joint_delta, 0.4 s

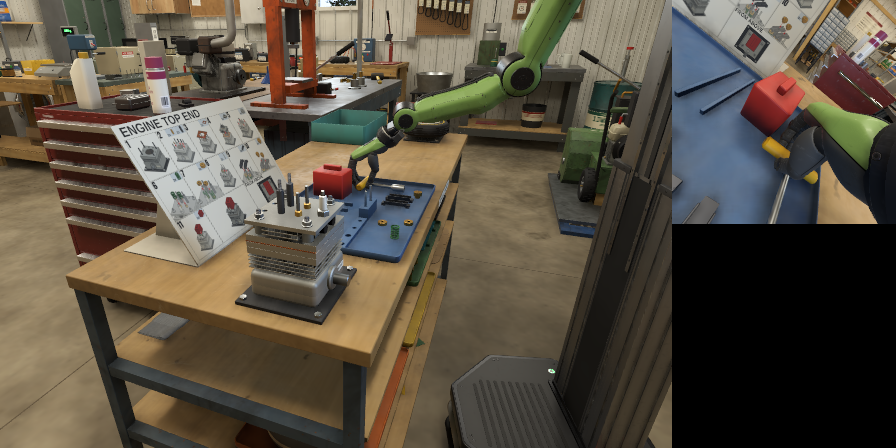R joints 12 8 61 -36 12, 541 -244 842, 2 -1 -100, 98 -19 2, 13, tips 14 33 124, 21 61 125, 5 61 125, -12 60 121. Torso joints 924. Base. Camera 501 905 1240, 9 -90 -42, -100 -10 -1

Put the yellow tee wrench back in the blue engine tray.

R504499485510499487t500507498i500496499m500498499r500499500
